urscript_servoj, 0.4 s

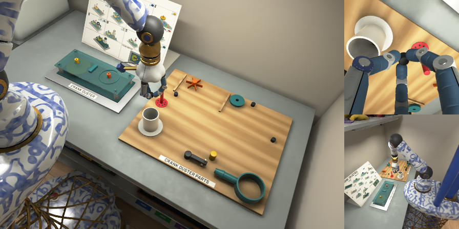R joints -7 42 -48 116 47 43 -72, 412 -221 119, 1 -1 -100, 100 2 1, 12, tips 0 -10 147, 13 8 147, -14 8 147. Torso joints 593. Base. Camera -101 -532 785, 56 24 -79, 48 -87 7
servoj([-0.1136, 0.7327, -0.8450, 2.0209, 0.8152, 0.7499, -1.2611])
rq_move(234)
set_thumb([0.000, -0.010, 0.147])
set_index([0.013, 0.008, 0.147])
set_middle([-0.014, 0.008, 0.147])
set_torso([0.593])
set_base([0.000, 0.000, 0.0000])

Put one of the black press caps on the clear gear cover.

servoj([-0.3898, 0.6454, -0.8647, 2.1862, 0.8209, 0.6708, -1.0834])
rq_move(255)
set_thumb([0.000, -0.007, 0.145])
set_index([0.008, 0.006, 0.145])
set_middle([-0.009, 0.005, 0.145])
